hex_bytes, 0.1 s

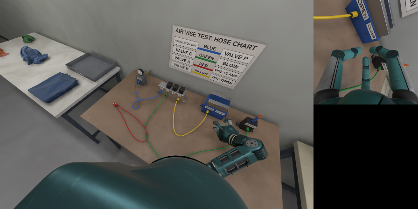R 408 620 314, 34 53 77, 89 -44 -9, 23, tips 0 -20 153, 17 10 152, -17 10 153. Base. Camera 711, 0 80 60, 100 0 0

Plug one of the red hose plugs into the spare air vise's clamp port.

8A36CA7F485283C7BDD7A800800800800800800800800800800800800
